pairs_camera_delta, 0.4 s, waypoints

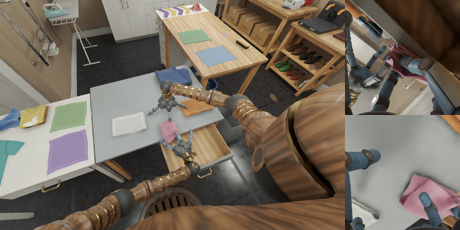R -37 -21 1101, -1 54 84, 22 82 -52, 109, tips 0 -65 179, 146 0 157, 0 64 178, -146 0 157. L 28 150 1031, -33 -57 75, 10 77 63, 2, tips 0 8 179, 116 0 177, -1 -14 181, -122 0 175. Base. Head -20 56. Camera 1766, 0 -56 -83

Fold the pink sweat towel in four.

R: position x=-4 y=+24 z=-23 rotation rx=+1.3 ry=-0.8 rz=-1.1 grip=+1 thumb thumb_x=+0 thumb_y=+0 thumb_z=+0 index index_x=+0 index_y=+0 index_z=+1 middle middle_x=+0 middle_y=+0 middle_z=+0 ring ring_x=+0 ring_y=+0 ring_z=+0 | L: position x=+2 y=-8 z=+4 rotation rx=+0.1 ry=+0.0 rz=+0.0 grip=-2 thumb thumb_x=+0 thumb_y=-33 thumb_z=-26 index index_x=+0 index_y=+0 index_z=+0 middle middle_x=+1 middle_y=+51 middle_z=-43 ring ring_x=-6 ring_y=+0 ring_z=-4 | base forward=+0 left=+0 turn_left=+0.0 | head pan=+0.1 tilt=+0.0
